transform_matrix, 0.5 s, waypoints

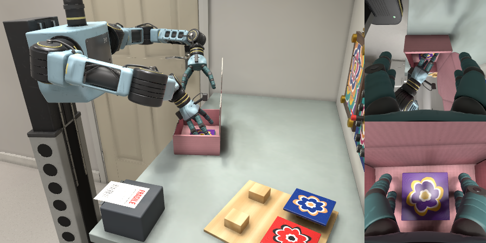R 472 39 36, 57 -2 -82, -4 -100 0, 112, tips 19 -66 131, 19 65 131, -19 65 131, -19 -65 131. L 433 235 155, 5 -57 -82, 100 2 5, 112, tips 19 66 131, 19 -66 131, -19 -66 131, -19 66 131. Base. Camera 526 -957 517, -13 91 -40, 99 12 -5
right matrix: 0.820 -0.038 0.570 0.472 -0.033 -0.999 -0.019 0.039 0.571 -0.003 -0.821 0.036; gripper: 0.112; thumb: 0.019 -0.066 0.131; index: 0.019 0.065 0.131; middle: -0.019 0.065 0.131; ring: -0.019 -0.065 0.131
left matrix: 0.016 0.998 0.054 0.433 0.819 0.017 -0.573 0.235 -0.574 0.053 -0.817 0.155; gripper: 0.112; thumb: 0.019 0.066 0.131; index: 0.019 -0.066 0.131; middle: -0.019 -0.066 0.131; ring: -0.019 0.066 0.131
base: 0.000 0.000 0.000

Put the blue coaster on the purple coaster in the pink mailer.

right matrix: 0.821 -0.038 0.570 0.471 -0.033 -0.999 -0.019 0.029 0.571 -0.003 -0.821 0.130; gripper: 0.099; thumb: 0.019 -0.057 0.133; index: 0.019 0.053 0.134; middle: -0.019 0.054 0.134; ring: -0.019 -0.054 0.134
left matrix: 0.016 0.998 0.053 0.433 0.819 0.017 -0.573 0.235 -0.573 0.053 -0.818 0.155; middle: -0.019 -0.065 0.131
